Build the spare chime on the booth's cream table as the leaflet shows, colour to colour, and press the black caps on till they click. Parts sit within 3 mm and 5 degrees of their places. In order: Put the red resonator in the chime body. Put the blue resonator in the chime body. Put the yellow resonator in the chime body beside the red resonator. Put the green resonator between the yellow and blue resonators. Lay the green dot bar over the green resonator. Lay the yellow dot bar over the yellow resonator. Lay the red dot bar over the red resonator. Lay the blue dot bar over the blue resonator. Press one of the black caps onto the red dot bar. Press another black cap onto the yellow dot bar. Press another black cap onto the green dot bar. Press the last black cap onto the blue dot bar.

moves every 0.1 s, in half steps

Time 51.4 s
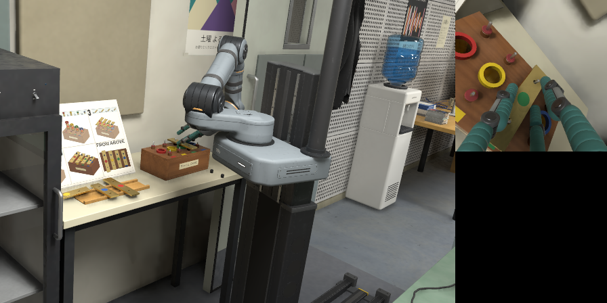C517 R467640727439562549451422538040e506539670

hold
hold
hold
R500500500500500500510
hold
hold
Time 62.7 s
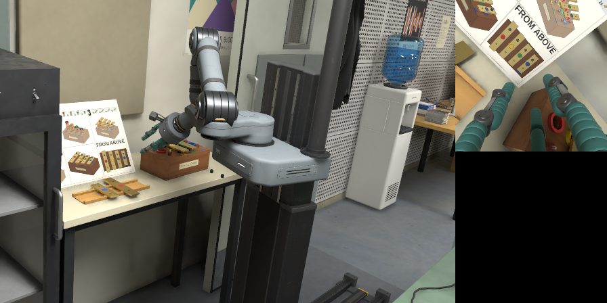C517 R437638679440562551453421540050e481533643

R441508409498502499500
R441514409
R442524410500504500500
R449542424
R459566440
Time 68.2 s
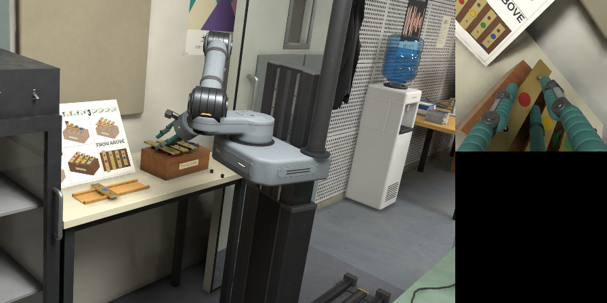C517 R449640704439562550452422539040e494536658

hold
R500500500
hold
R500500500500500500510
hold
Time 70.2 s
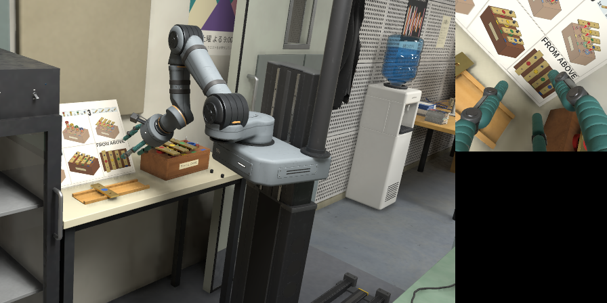C517 R424637662440562551453421540069e469532628

R446506415
R447510417500502500500
R449526421
R453544429500502500500
R465566445
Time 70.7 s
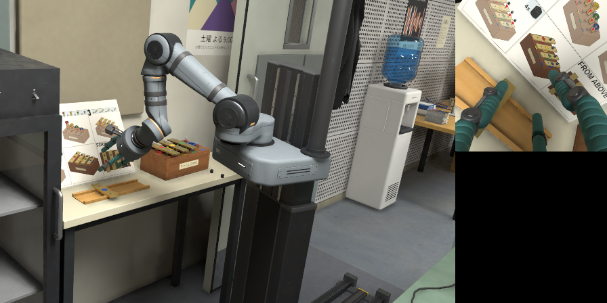C517 R411644641441562552454421541069e456538604

R477576462
R487568478
R495550493499500502500
R500528497
R502510501500500500500
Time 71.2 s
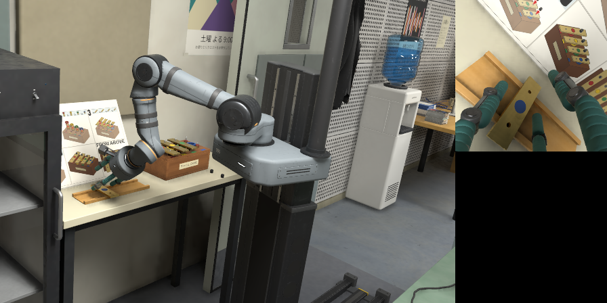C517 R408658637441561553455421541069e449554599

R502500501
hold
R502502501500500500482
R506512505
R512520507
R508524506
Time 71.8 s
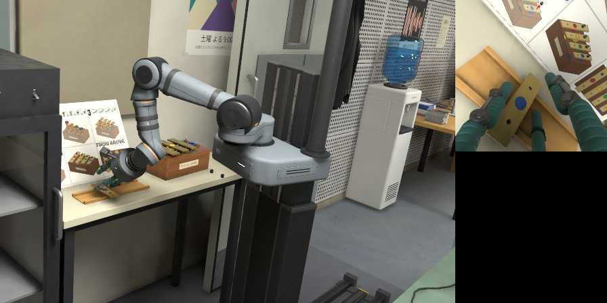C517 R410661638441561553454421541053e449557600

R503524503
R500514500
Re519500495
hold
R500498500500500500486
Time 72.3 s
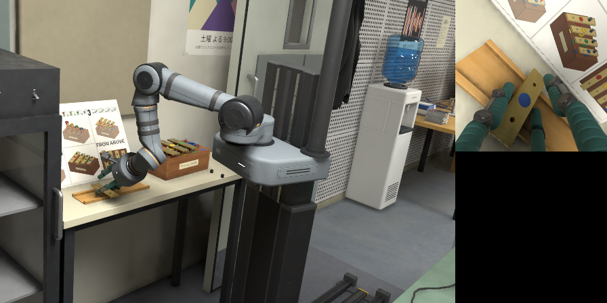C517 R410664638441561553455421541051e450560601

Re513496497
hold
hold
hold
R500500500
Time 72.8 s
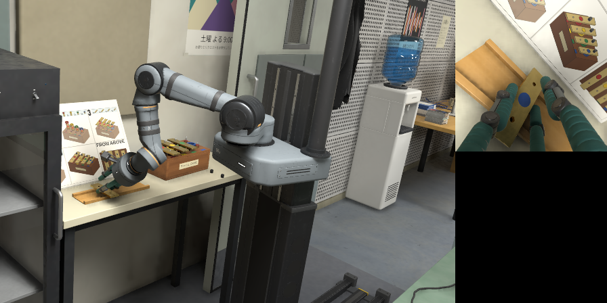C517 R410664638441561553454421541040e450560600

R500496500
R500480500500500500507
R500458500
R502434501
R503414505
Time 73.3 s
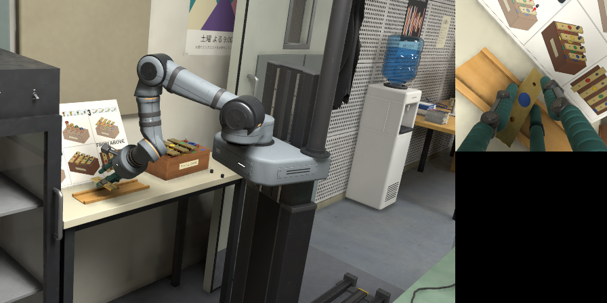C517 R410655638441561553454421541040e453551600

R510406516
R520406530
R533422551
R544442569500498500500e568446549
R551466579e566470561
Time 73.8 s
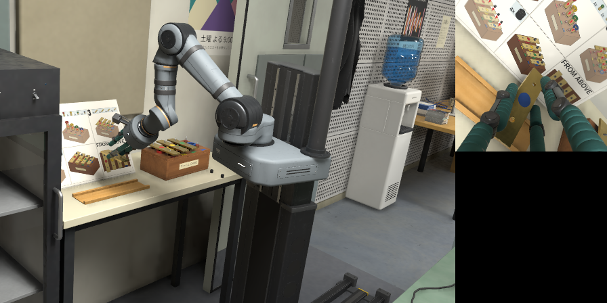C517 R417633649441562552454421541040e467529606

R557484584
R557494587
R554500588500498500500
R557500587
R560500587
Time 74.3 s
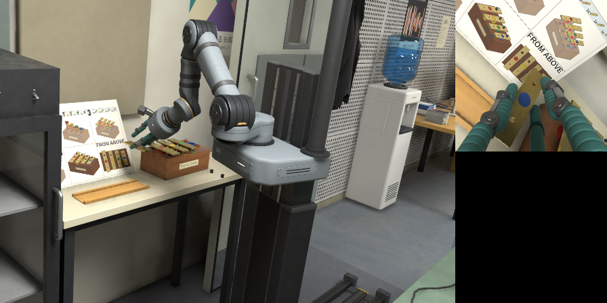C517 R432631672440562551453421540040e481527626

R559498586
R556500586501498498500e543504567
R557500587e538500576
R557500587e538506579
R557500584e538502576
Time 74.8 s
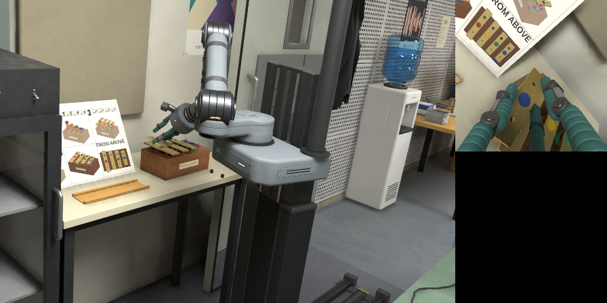C517 R448631696440562551453421540040e493528646

R559500586500498503500e543506573
R557500587e542512562
R559500586500498500500
R559498586
R559498586
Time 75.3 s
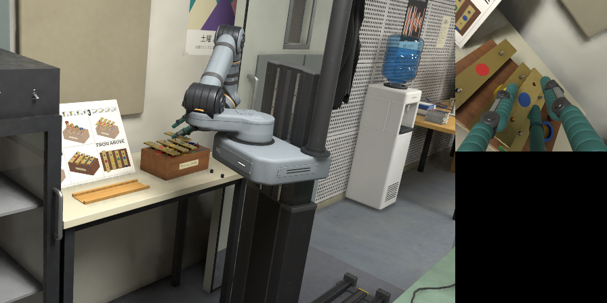C517 R464631720439562549452421539040e504530663

R556500583
R552502578
R541512558503500500500
R524520533
R508514515500500500500
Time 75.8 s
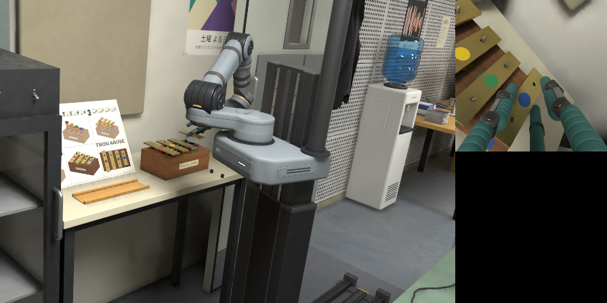C517 R476634738438561550452421538040e511536675

R500504503
hold
hold
hold
R500510500502500501500
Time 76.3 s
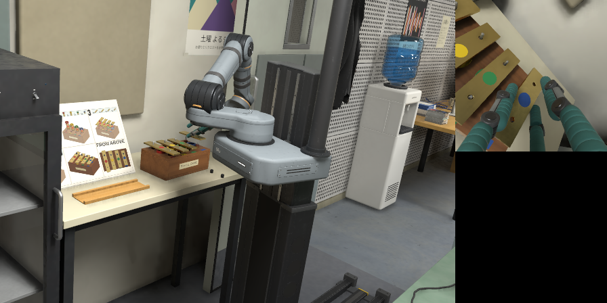C517 R476634738438562549452421539040e511537676

R499520502
R499520502502500501500
R500518500
R501520498
R500518500
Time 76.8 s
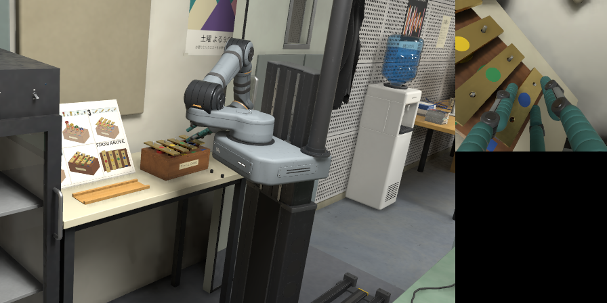C517 R476639738438561550453420538040e512542678

R500510500
hold
hold
R500500500500500500510
hold
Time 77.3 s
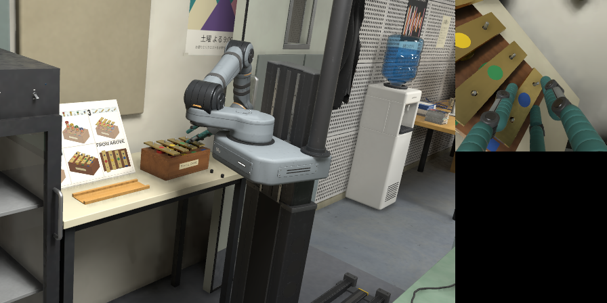C517 R476641738438561550453421538041e512543678

hold
hold
hold
hold
R503492497
R505478494
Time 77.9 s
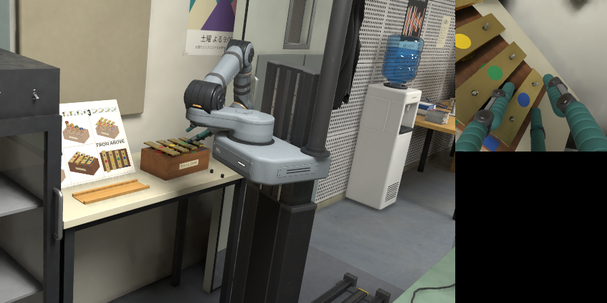C517 R476640738438561550453421538050e512542678

R515470489500506500489
R524472481498516499500
R530482473496526499500
R531492469494532498500e488474446
R533500470494534498500
